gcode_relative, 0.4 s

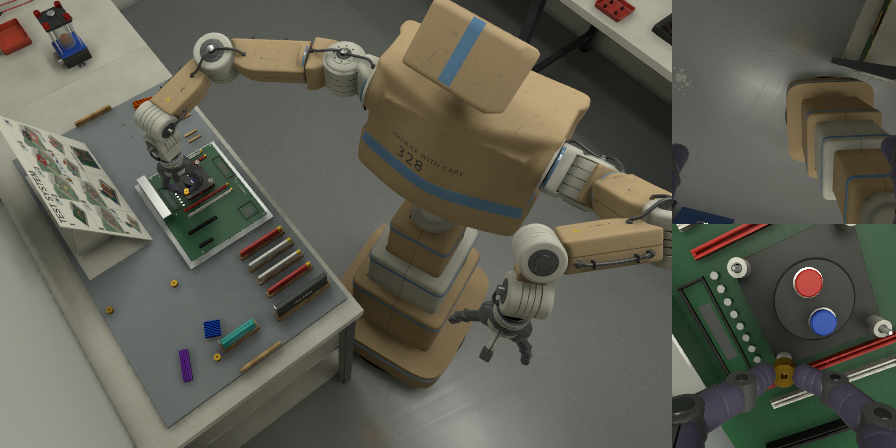R 324 -610 85, 0 0 -100, -69 72 0, 10, tips 0 -14 145, 0 13 145. L 369 254 360, 0 0 -100, 0 -100 0, 126, tips 0 75 146, 0 -74 147. Base. Camera 773 171 1388, -39 -25 -88, -53 85 0

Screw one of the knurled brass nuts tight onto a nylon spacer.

T1 G91 G1 X-0.2 Y-0.3 Z0.0 A-0.1 B0.0 C-50.9 S0.0
